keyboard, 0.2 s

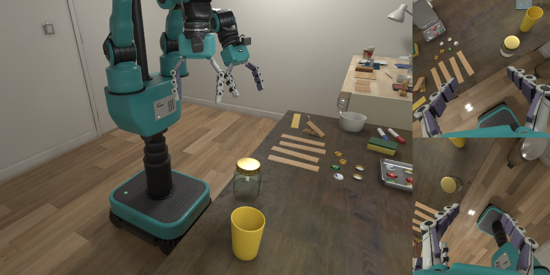R -23 205 645, -1 100 0, -98 -1 18, 98. L 144 239 808, 35 84 -42, -77 0 -64, 112. Camera 499, 0 45 89, 100 0 0

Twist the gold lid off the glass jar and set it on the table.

R> d34 f29 s10 e21 j1 x4 L> a14 f39 s33 k8 e5 l5 x3
